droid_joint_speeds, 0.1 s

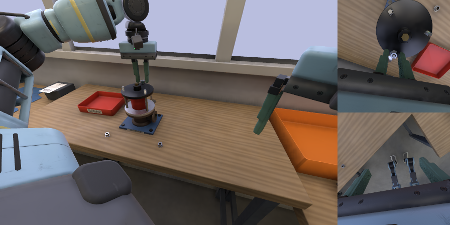R joints 153 9 -84 87 120 -101 82, 432 17 207, 0 0 -100, 0 -100 0, 110. L joints 2 115 47 92 112 -102 -117, 465 469 169, 0 0 -100, -68 73 0, 22. Torso joints 320. Camera 203 63 357, 57 58 -58, 71 -70 0

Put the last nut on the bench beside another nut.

[0.00, 0.01, 0.00, 0.01, 0.00, 0.00, 0.00, 0.00, -0.03, -0.02, 0.04, 0.02, -0.01, -0.01, -0.44, 0.80, 0.001]
